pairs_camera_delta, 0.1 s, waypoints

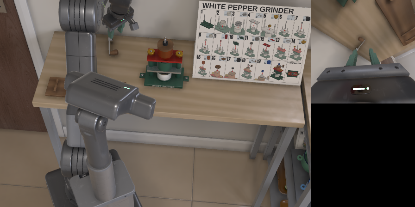R -152 -270 1707, -18 43 88, -72 55 -42, 36. Base. Camera 1372, 1 -59 -80

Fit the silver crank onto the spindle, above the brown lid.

position x=+1 y=+3 z=+11 rotation rx=-1.2 ry=+8.3 rz=+10.0 | base forward=+0 left=-1 turn_left=+0.0
